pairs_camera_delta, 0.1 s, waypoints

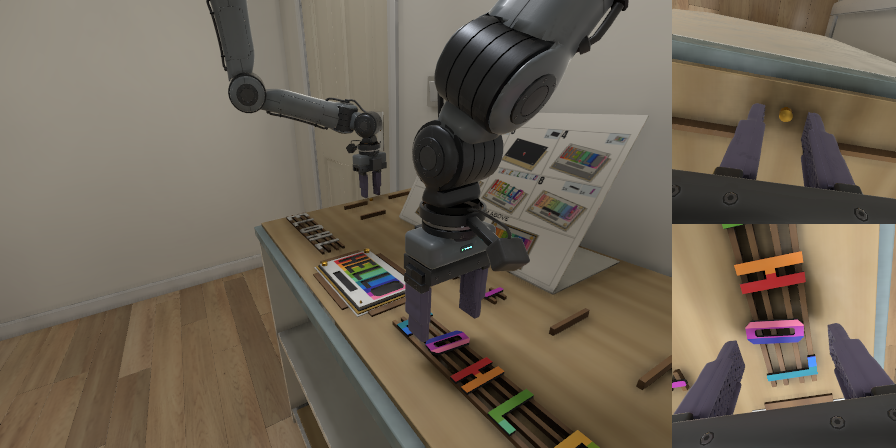R 140 117 414, 8 92 38, -90 23 -37, 74. L 111 -102 1032, 8 92 38, 90 -23 37, 34. Base. Camera 348, -8 -92 -38

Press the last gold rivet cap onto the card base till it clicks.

R: position x=+0 y=+0 z=+1 rotation rx=+0.1 ry=+0.5 rz=-0.1 | L: position x=+2 y=+7 z=+4 rotation rx=+0.1 ry=+0.0 rz=-0.2 grip=-16 | base forward=+0 left=+0 turn_left=+0.0
